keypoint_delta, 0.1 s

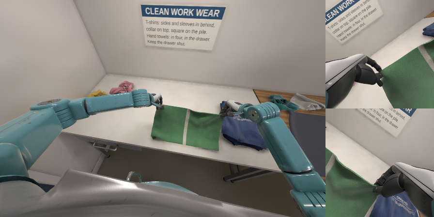R 337 491 370, -15 98 12, 19 -9 98, 0, tips 15 39 125, 21 50 126, 3 49 127. L -21 493 424, 19 98 5, -19 9 -98, 0, tips 16 -59 118, 22 -68 124, 5 -37 120. Base. Head 10 50. Camera 1524, 0 77 64, 100 0 0

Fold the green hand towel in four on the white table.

R501501505501500501501500501t504537480i497474486m502485491 L501500505500501502500500502t504483489i499519494m500501499
